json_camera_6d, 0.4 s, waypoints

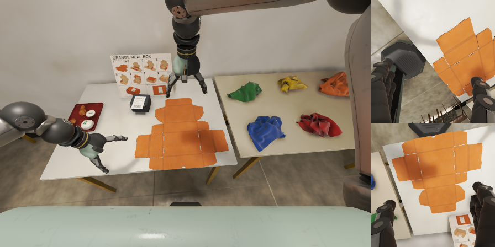R 3 -134 557, 0 58 81, -100 0 0, 126, tips 0 -75 145, 23 74 147, 0 74 147, -23 74 147. L -315 129 608, 27 46 85, 50 -82 29, 126, tips 0 76 145, 23 -74 147, 0 -74 147, -23 -74 147. Base. Head 0 54. Camera 777, 0 -58 -81
{"right": {"position": [0.003, -0.134, 0.557], "rotation": [0.000, 0.814, -0.581, -1.000, 0.000, 0.000], "gripper": 0.126, "thumb": [0.000, -0.075, 0.145], "index": [0.023, 0.074, 0.147], "middle": [0.000, 0.074, 0.147], "ring": [-0.023, 0.074, 0.147]}, "left": {"position": [-0.315, 0.129, 0.608], "rotation": [-0.823, -0.345, 0.452, 0.499, -0.818, 0.285], "gripper": 0.126, "thumb": [0.000, 0.076, 0.145], "index": [0.023, -0.074, 0.147], "middle": [0.000, -0.074, 0.147], "ring": [-0.023, -0.074, 0.147]}, "base": [0.000, 0.000, 0.000], "head": [0.000, 0.950]}

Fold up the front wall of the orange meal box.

{"right": {"position": [0.005, -0.132, 0.560], "rotation": [0.009, 0.818, -0.574, -1.000, 0.008, -0.004], "gripper": 0.126, "thumb": [0.000, -0.075, 0.145], "index": [0.023, 0.074, 0.147], "middle": [0.000, 0.074, 0.147], "ring": [-0.023, 0.074, 0.147]}, "left": {"position": [-0.173, 0.158, 0.633], "rotation": [-0.870, -0.182, 0.458, 0.349, -0.884, 0.312], "gripper": 0.126, "thumb": [0.000, 0.075, 0.145], "index": [0.023, -0.073, 0.147], "middle": [0.000, -0.073, 0.147], "ring": [-0.023, -0.073, 0.147]}, "base": [0.000, 0.000, 0.000], "head": [0.000, 0.950]}
